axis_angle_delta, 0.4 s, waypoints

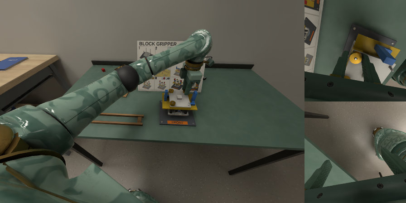R 387 -350 197, 1 0 -100, -100 5 -1, 110. L 615 81 119, -1 0 -100, -84 -54 0, 31. Base. Head 29 46. Camera 185 38 446, 61 33 -72, 48 -88 0

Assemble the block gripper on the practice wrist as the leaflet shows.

right position: 0.0 0.0 0.0
left position: -0.1 0.2 2.0; rotation: -0.06 0.05 1.00 0.5
base: 0.0 0.0 0.0
head: -0.1 0.1
